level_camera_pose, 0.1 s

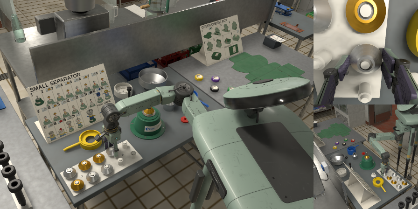R -140 1096 915, 0 100 0, -62 0 79, 56. Base. Camera 1130, 5 65 76, 100 -8 0
R465774479500600500438500579056 B500500500

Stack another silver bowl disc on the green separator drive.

R465772479500600500438500579053
